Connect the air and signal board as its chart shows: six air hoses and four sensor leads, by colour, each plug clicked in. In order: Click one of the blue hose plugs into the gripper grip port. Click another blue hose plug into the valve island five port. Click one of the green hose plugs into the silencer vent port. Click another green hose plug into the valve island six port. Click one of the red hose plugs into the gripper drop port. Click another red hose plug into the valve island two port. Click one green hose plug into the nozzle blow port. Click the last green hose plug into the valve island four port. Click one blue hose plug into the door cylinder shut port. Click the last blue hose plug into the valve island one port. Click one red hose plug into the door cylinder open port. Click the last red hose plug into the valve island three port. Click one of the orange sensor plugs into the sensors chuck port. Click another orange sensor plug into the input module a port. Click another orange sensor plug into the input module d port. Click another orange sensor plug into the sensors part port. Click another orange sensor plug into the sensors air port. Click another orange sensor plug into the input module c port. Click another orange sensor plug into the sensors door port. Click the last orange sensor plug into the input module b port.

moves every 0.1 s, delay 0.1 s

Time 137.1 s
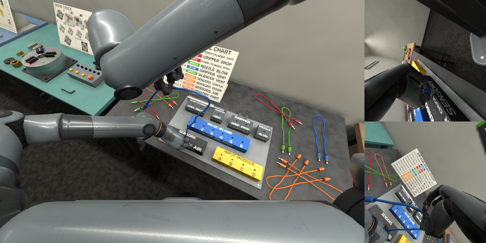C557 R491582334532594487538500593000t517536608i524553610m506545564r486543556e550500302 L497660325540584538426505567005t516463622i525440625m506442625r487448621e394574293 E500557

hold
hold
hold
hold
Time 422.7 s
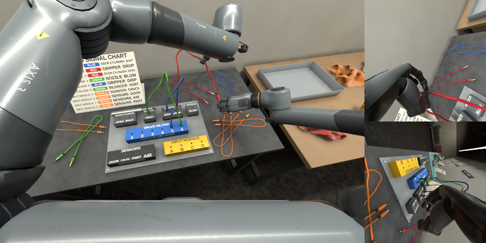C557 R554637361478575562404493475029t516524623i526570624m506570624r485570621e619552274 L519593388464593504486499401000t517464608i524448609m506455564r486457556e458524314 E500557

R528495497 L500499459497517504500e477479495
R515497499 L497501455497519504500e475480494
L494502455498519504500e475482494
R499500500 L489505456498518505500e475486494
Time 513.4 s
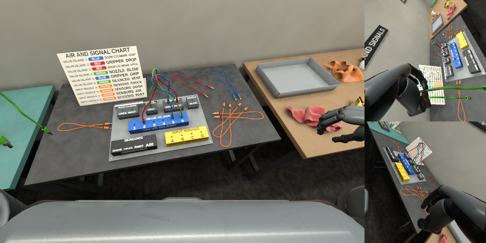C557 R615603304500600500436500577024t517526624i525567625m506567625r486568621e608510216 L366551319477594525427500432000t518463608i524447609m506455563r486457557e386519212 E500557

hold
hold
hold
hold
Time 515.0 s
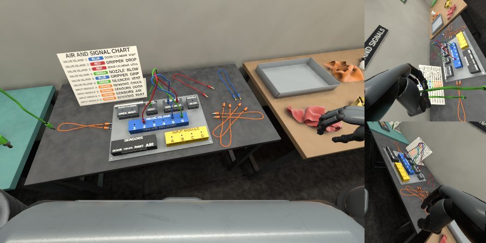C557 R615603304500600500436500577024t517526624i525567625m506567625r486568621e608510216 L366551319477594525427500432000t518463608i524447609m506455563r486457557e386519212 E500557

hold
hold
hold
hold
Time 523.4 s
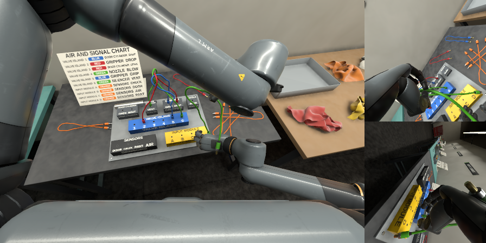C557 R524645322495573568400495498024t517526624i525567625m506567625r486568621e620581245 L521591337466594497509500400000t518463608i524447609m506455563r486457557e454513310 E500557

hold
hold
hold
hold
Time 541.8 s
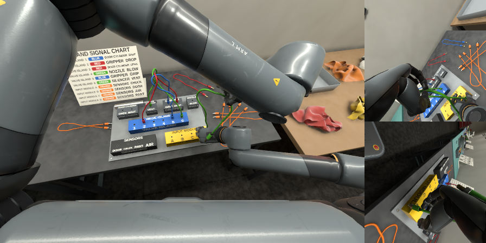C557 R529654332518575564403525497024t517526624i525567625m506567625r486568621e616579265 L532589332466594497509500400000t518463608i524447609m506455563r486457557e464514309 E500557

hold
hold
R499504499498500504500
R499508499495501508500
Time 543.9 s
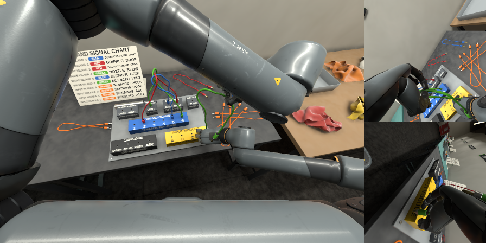C557 R528660331503583555400505497024t517526624i525567625m506567625r486568621e617579263 L532589332466594497509500400000t518463608i524447609m506455563r486457557e464514309 E500557

Ri499494500m500494500
Rt500504500i499494500m500494500r500495500
Rt500504500i499494500m500494500r500495500
Rt500504500i499494499m500494499
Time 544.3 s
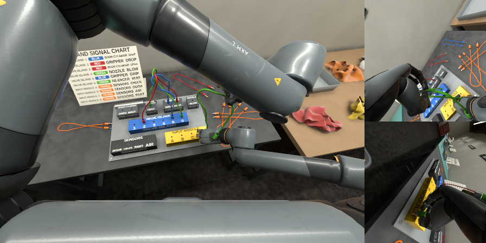C557 R528660331503583555400505497013t517531624i525560625m506560625r486563621e617579263 L532589332466594497509500400000t518463608i524447609m506455563r486457557e464514309 E500557

Rt500501499i500497499m500498499r501494500
Rt502515495i499491497m500496498r501492500
Rt504530488i499485493m500493496
Rt506538481i498479490m500489494
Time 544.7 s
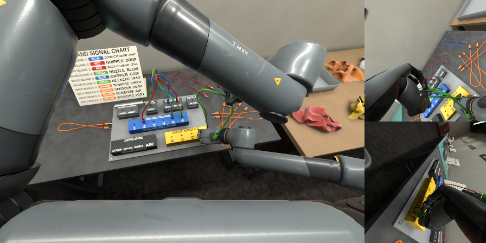C557 R528660331503583555400505497009t516531624i524557625m506557625r487555621e617579263 L532589332466594497509500400000t518463608i524447609m506455563r486457557e464514309 E500557

Rt506536482
Ri498478490m500487494r500499500
Rt506534483m500486493
hold
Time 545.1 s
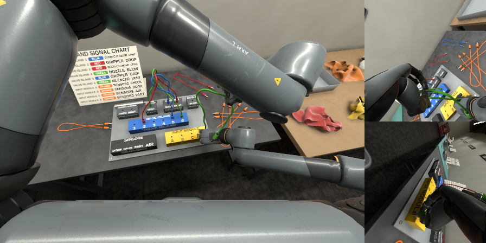C557 R528660331503583555400505497006t515536622i524557625m506558625r487551621e617579263 L532588332466594497509500400000t518463608i524447609m506455563r486457557e464514309 E500557

hold
hold
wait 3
Rt508533483i498477489
hold
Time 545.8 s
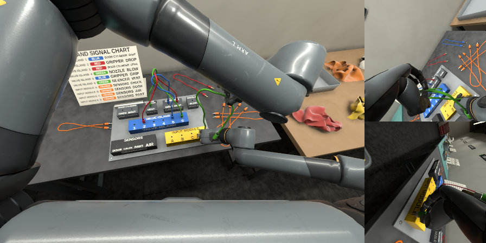C557 R528660331503583555400505497006t515536622i524557625m506559625r487551621e617579263 L532588332466594497509500400000t518463608i524447609m506455563r486457557e464514309 E500557

hold
R500491500 L501491500
R502481502 L501482502e499490496
R503477508501501501500t506527488i498481491m500487493 L502478510
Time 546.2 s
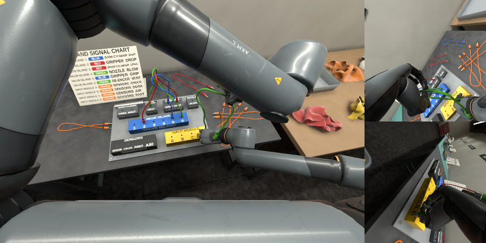C557 R528658331503583555400505497005t516536622i524557625m506559625r487551621e617578263 L532587332466594497509500400000t518463608i524447609m506455563r486457557e464513308 E500557

R503478516502501502500t506523491i499483493m500488494 L503479519
R501482528502501502500 L501484530
R498487539502502503500m500489495 L497489541
R494491545503502504500 L493493548
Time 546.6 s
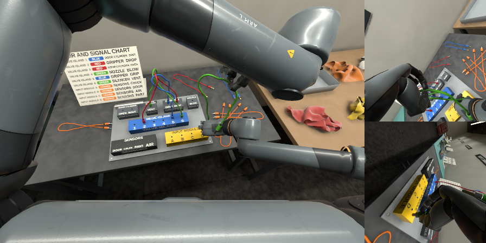C557 R529649339502582557400503499006t517535623i524557625m506558625r487551621e618572267 L533579340466594497509500400000t518463608i524447609m506455563r486457557e463512308 E500557

R491494547503502503500 L491495549e498506503
R491495546503502503500t504526489i499482492 L489496548e500507503
R490496545504502503500t505530487i498480491m500489495 L489497547e501510504
R488499545504502503500t505533484i498478490m500488494 L488502547e502513505
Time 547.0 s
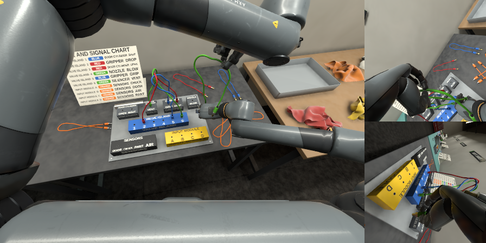C557 R526646359500580561400498502006t517535623i524557625m506557625r487551621e613573277 L530576360466594496509499400000t518463608i524447609m506455563r486457557e463514309 E500557

R487504544503502503500t506534483i498477489m500487493 L487506546e503515506
R486509542503501503500 L485510544e503517506
R485512538503501503500 L484514541e504518505
R487513530503501502500 L486515533
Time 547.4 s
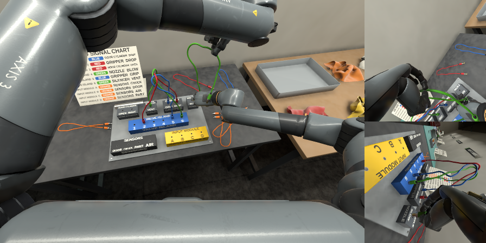C557 R521648378497577564400493504005t516535623i524557625m506558625r487551621e603577289 L524578381466594496509499400000t518463608i524447609m506455563r486457557e464521311 E500557

R491513522 L491515523
R495514512 L495515513
R498513505 L499514506
R499511501t506531486i498479490 L500510501
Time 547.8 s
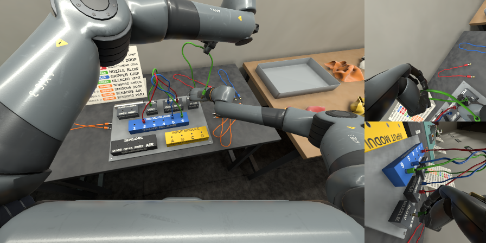C557 R517653389497575566400491505005t516535623i524557625m506558625r487551621e593580295 L520585392466594496509499400000t518463608i524447609m506455563r486457557e466528313 E500557

R500508499t505524490i499483492m500489494 L500507500501500500500
R500504499t505523491i499483493m500489495 L500504500
R500502499m500490495
Rt505528488i498481492m500489495
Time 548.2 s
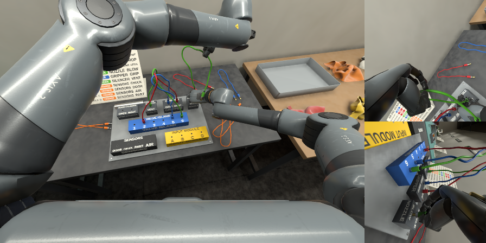C557 R517657390497575566400491505006t517535623i524557625m506557625r487551621e591583296 L520589393466594497509500400000t518463608i524447609m506455563r486457557e467530313 E500557

Rt505531486i498479490m500488494 L500500500
Rt506534483i498477489m500487493
R500501500
R500499501498500500500
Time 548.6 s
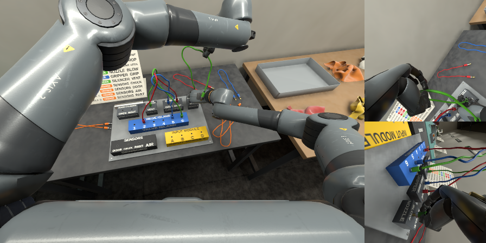C557 R516657390497575567400491505006t516535623i524557625m506558625r487551621e591583296 L520589393466594497509500400000t518463608i524447609m506455563r486457557e466530314 E500557

R500497502496500501500m500486493
R498498505496500501500t506531486i498479490m500487494
R498499508497500501500t505524491i499483493m500489495
R499500506498500501500
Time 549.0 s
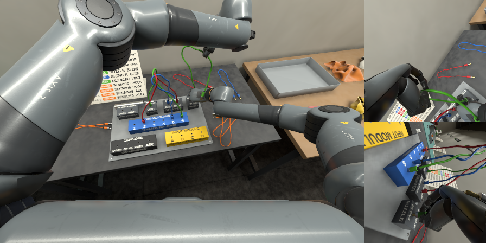C557 R516656390496577563401490505005t516535623i524557625m506558625r487551621e590578299 L520589393466594497509500400000t518463608i524447609m506455563r486457557e466530313 E500557

R500500502
R499501500
R499502501
R499502502
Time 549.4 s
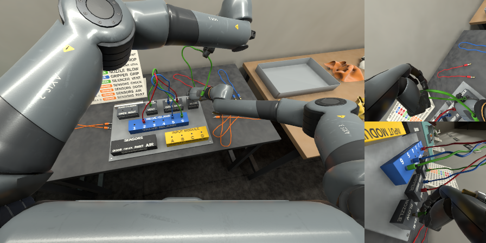C557 R516656392495578562401490505006t516534623i524556625m506557625r487551621e588576302 L520589393466594497509500400000t518463608i524447609m506455563r486457557e466530313 E500557

R498502503t505528487i499482491m500489494
R498502503t506532485i498480490m500488493
R498502503t507535483i498478489m500486493
R498502503t507534483
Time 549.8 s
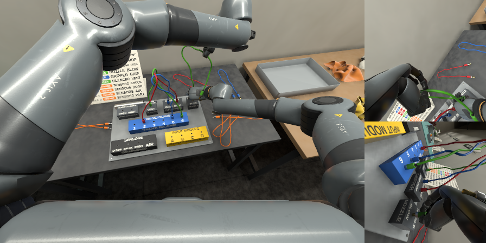C557 R515657393495578562401490505006t516535623i524556625m506558625r487551621e587575303 L520589393466594497509500400000t518463608i524447609m506455563r486457557e466530314 E500557

R498503503
R499502501t506528488i498481492m500487494
R501503499t506523491i499484493m500488494
R501504499
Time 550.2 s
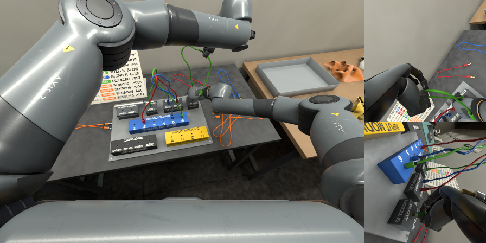C557 R515657394495578562401490505006t515535623i524556625m506558625r487551621e586575303 L520589393466594497509500400000t518463608i524447609m506455563r486457557e466530314 E500557

R501504500t506527488i498481491m500487493
Rt507531486i498480491m500486493
Rt507534483i498478489m500485492
hold
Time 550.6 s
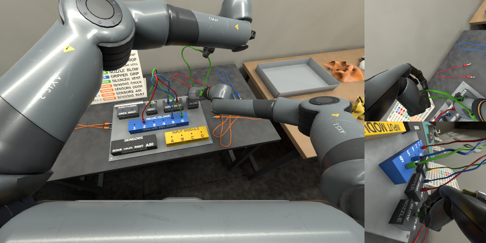C557 R515658394495578562401489505006t516535623i524556625m506558625r487551621e586576303 L520589393466594497509500400000t518463608i524447609m506455563r486457557e466530314 E500557

hold
Rt504518494i499491496m500486492r499507500
Rt505520494
Rr499507500
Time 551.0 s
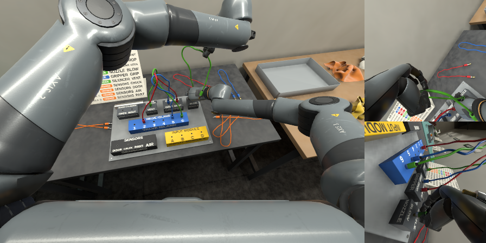C557 R515658394495578562401489505006t516535623i524556625m506558625r487552621e586576303 L520589393466594497509500400000t518463608i524447609m506455563r486457557e466530314 E500557

Rr499508500
Rt504521493r499508500
Rr499509500
Rt504520494r499510500
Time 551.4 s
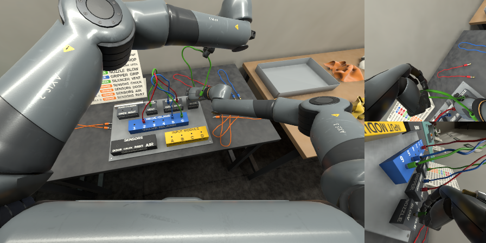C557 R515658394495578562401490505006t516534624i524557624m506557624r486562621e586576303 L520588393466594497509500400000t518463608i524447609m506455563r486457557e466530314 E500557

hold
hold
R500504500500499502500
R500506500500498504500
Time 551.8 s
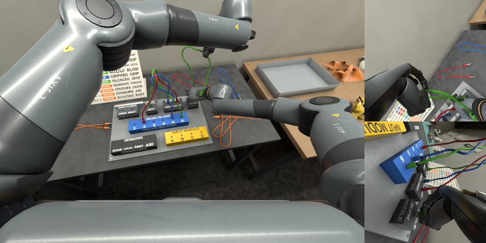C557 R515658394495578562401490505007t516533624i524556624m506557624r485572621e586576303 L520588393466594497509500400000t518463608i524447609m506455563r486457557e466530314 E500557

R498507502497499501500
R497507503494500498500
R500507503495499502500
R503508501498498508500
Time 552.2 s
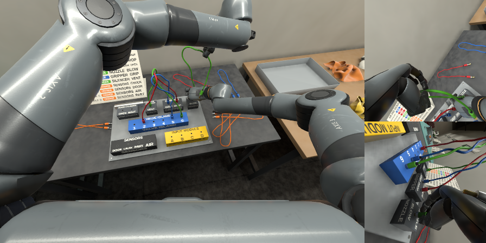C557 R515659395493580559401488504007t515533624i524556624m506557624r485572621e583572307 L520588393466594497509500400000t518463608i524447609m506455563r486457557e466530314 E500557

R504509498504498508500
R503510495508499505500
R500511495508501499500
R498512496507503493500
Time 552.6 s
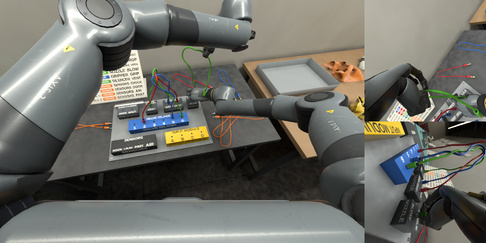C557 R516659394484576563402479501006t514534624i524555624m506558624r485572621e585575304 L520588393466594497509500400000t518463608i524447609m506455563r486457557e466530314 E500557

R497511498501504490500
R496511500495504491500
R496512502491501495500
R500513503489499500500
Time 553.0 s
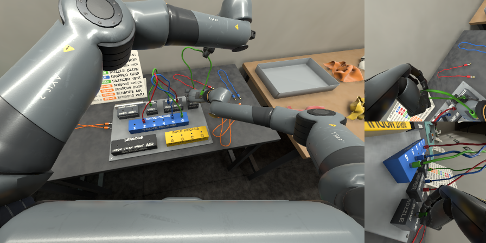C557 R514659394496575567401490505006t513533624i524554623m506557624r485572621e586583300 L520588393466594497509500400000t518463608i524447609m506455563r486457557e466530315 E500557

R506513504491499505500
R508514503495498508500
R505514500500498505500
R503512497504501499500
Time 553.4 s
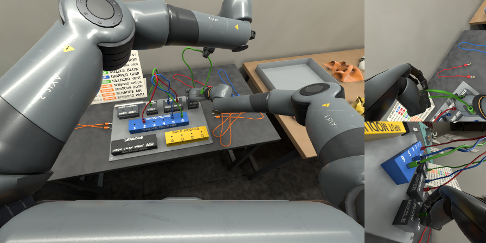C557 R515661395489580559401484503006t513533624i524554623m506557623r485572621e580569309 L520588393466594497509500400000t518463608i524447609m506455563r486457557e467530314 E500557

R502512497504502497500
R503510498
R502504499
R501499499
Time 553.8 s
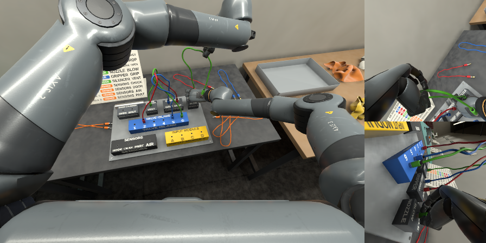C557 R515661395490576564401485503006t513533624i524554623m506557624r485572621e584575305 L520588393466594497509500400000t518463608i524447609m506455563r486457557e466530314 E500557

R500498499
hold
hold
hold
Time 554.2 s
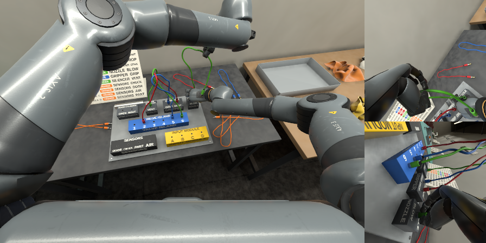C557 R515660393491577563401486503007t514533624i524554624m506557624r485572621e585574304 L520589393466594497509500400000t518463608i524447609m506455563r486457557e466530313 E500557

Rt505517495i500494498m500489495r499507500
Rt502507498i500498499m500496498r500503500
R501499500t500499500i500501500m500501500r500499500
Rt500499500i500501500m500501500r500497500
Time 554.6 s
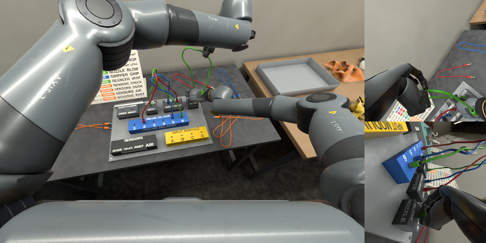C557 R515660394491577563401486503007t514532624i524555624m506557624r485576621e585574304 L520589393466594497509500400000t518463608i524447609m506455563r486457557e467530313 E500557

Rt500498500i500502500m500501500r500499500
Rt500498500i500502500m500502499r500502500
Rt501495500i500505500m500504499r500505500
Rt502492499i501513500m500511499r499510500
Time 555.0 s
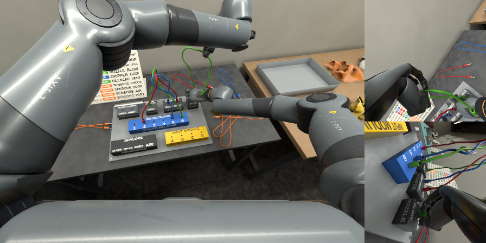C557 R515660394491577563401485503012t514530624i524558624m506560625r485574621e585574304 L520589393466594497509500400000t518463608i524447609m506455563r486457557e467530313 E500557

Rt502494499i501514500m500511500r499508500
Ri501508500m500506500r500504500
Rt501499500i500502501m500501501r500499500
Rt501500500r500496500
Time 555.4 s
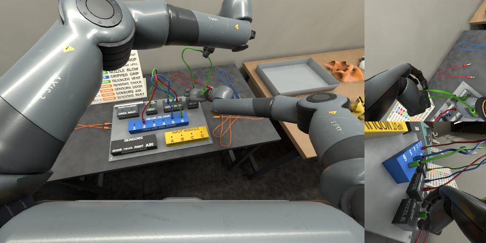C557 R515660394491577563401485503031t516523624i526571624m506571624r484583621e585574304 L520589393466594497509500400000t518463608i524447609m506455563r486457557e466530313 E500557

Rr500495500
Rr500495500
R500499499r500496500
R500497496r500496500
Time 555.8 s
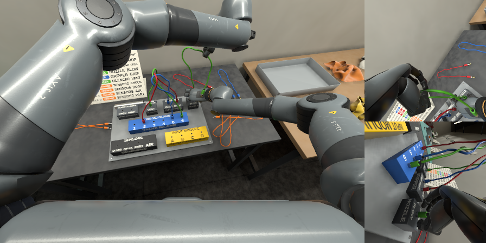C557 R515660394491577563401485503030t517523624i526570625m506570625r485578621e585574304 L520589393466594497509500400000t518463608i524447609m506455563r486457557e466530313 E500557

R501494492r500495500
R502490488r500495500
R503486484r500496500 L500499498
R505482479 L499500493499504501500
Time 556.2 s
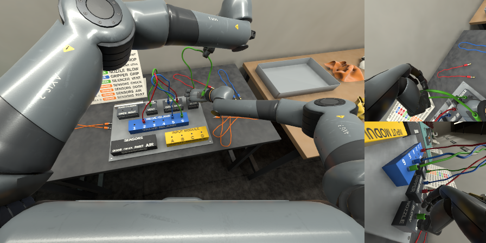C557 R516657391491577563401486503030t517523624i526570625m506570625r485572621e590576300 L520589393466594497509500400000t518463608i524447609m506455563r486457557e467530313 E500557

R508480476 L498500486498508502500
R515481476500499499500 L497501482498510502500
R524484478 L497501481498511502500
R534490481500499498500 L495502476497514503500e476484500
